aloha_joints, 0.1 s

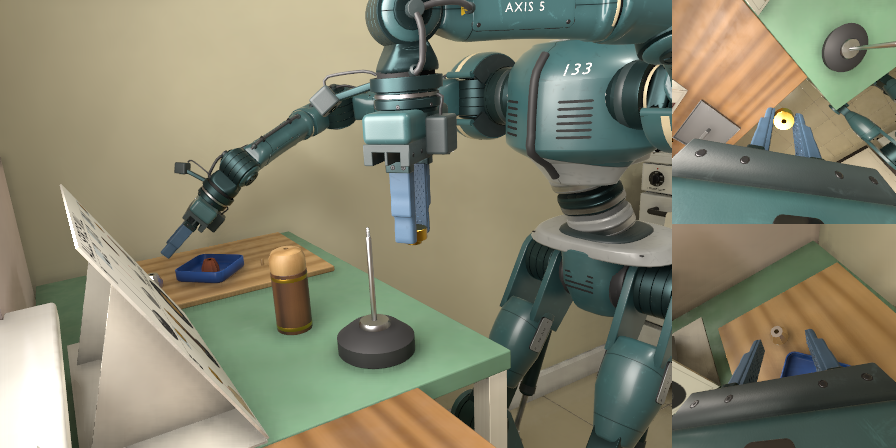R joints 92 47 -111 67 53 -44 -111, 693 -436 939, 67 -31 -68, -42 -91 0, 58. L joints 113 21 -115 48 117 -92 141, 609 217 1085, 0 -1 -100, -88 -47 0, 26. Torso joints 391. Base. Camera 966 655 1247, -50 -83 -26, -84 53 -9
[1.964, 0.359, -2.006, 0.840, 2.040, -1.607, 2.469, 0.24, 1.602, 0.821, -1.933, 1.168, 0.928, -0.776, -1.935, 0.53, 0.391, 0.000, 0.000, 0.000]

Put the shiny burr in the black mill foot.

[1.964, 0.360, -2.006, 0.841, 2.041, -1.607, 2.469, 0.11, 1.542, 0.668, -1.900, 0.879, 1.048, -0.715, -2.072, 0.53, 0.391, 0.000, 0.000, 0.000]
